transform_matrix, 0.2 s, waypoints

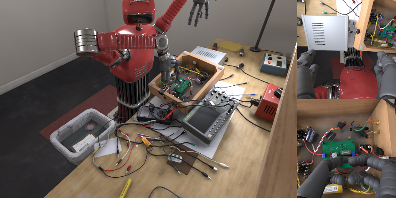R 476 -174 949, 38 17 -91, -17 -95 -25, 0, tips 2 1 146, 18 11 111, -18 9 111, -18 -10 110. L 439 116 1189, 0 0 -100, 0 -100 0, 126, tips 18 74 147, 18 -74 147, -18 -74 147, -18 74 147. Camera 857 -942 1535, -45 62 -64, 81 58 -1
right matrix: 0.911 -0.170 0.377 0.476 -0.250 -0.953 0.172 -0.174 0.330 -0.251 -0.910 0.949; gripper: 0.000; thumb: 0.002 0.001 0.146; index: 0.018 0.011 0.111; middle: -0.018 0.009 0.111; ring: -0.018 -0.010 0.110
left matrix: 1.000 -0.001 -0.002 0.439 -0.001 -1.000 0.000 0.116 -0.002 0.000 -1.000 1.189; gripper: 0.126; thumb: 0.018 0.074 0.147; index: 0.018 -0.074 0.147; middle: -0.018 -0.074 0.147; ring: -0.018 0.074 0.147

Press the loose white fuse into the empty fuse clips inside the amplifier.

right matrix: 0.911 -0.170 0.377 0.476 -0.250 -0.953 0.172 -0.174 0.329 -0.251 -0.910 0.949; thumb: 0.000 -0.002 0.146; index: 0.018 0.013 0.110; middle: -0.018 0.011 0.109; ring: -0.018 -0.012 0.108
